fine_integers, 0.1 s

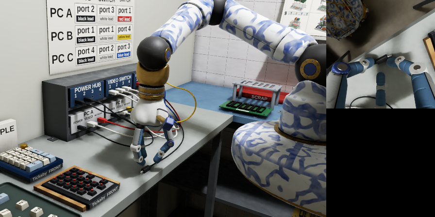R 369 261 37, 0 1 -100, 86 50 1, 28, tips 0 -22 146, 19 11 146, -19 11 147. Base. Camera -35 862 383, 50 -82 -29, -84 -54 6
36856,26090,3736,-15644,-27178,-217,2783,0,-2203,14648,1884,1111,14648,-1880,1114,14658,0,0,0

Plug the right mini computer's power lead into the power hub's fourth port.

36747,26358,2309,-15649,-27171,-235,2795,0,-2208,14647,1888,1118,14644,-1889,1122,14655,3,-1,0
